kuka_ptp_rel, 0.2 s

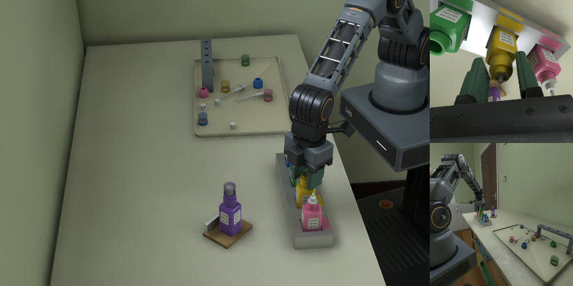R joints -35 35 83 0 61 -162, 491 297 107, 0 -1 -100, -29 96 -1, 37. Torso joints 408. Base. Camera 1086 1373 1082, -27 -76 -58, -93 36 -3

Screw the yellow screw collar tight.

PTP_REL {A1 0.06, A2 -0.09, A3 0.18, A4 -0.02, A5 -0.07, A6 -0.41}
GRIP(20.0)
